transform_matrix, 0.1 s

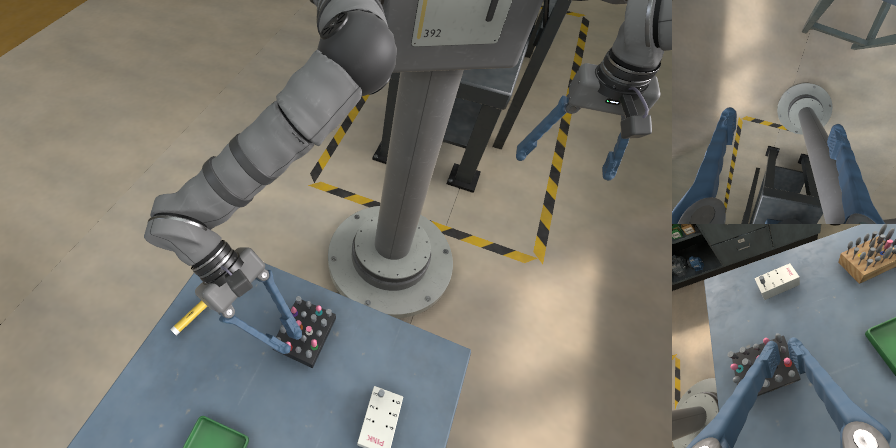R 636 -360 76, 46 54 -71, 76 -65 0, 13. L 416 121 230, 0 0 -100, -37 -93 0, 124. Camera 860 -294 734, -56 4 -83, 7 100 0
right matrix: 0.462 0.760 0.458 0.636 0.537 -0.650 0.537 -0.360 0.706 -0.002 -0.709 0.076; gripper: 0.013
left matrix: 0.929 -0.371 -0.001 0.416 -0.371 -0.929 -0.001 0.121 0.000 0.001 -1.000 0.230; gripper: 0.124

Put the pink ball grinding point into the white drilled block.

right matrix: 0.460 0.762 0.456 0.636 0.538 -0.648 0.539 -0.360 0.706 -0.003 -0.708 0.059
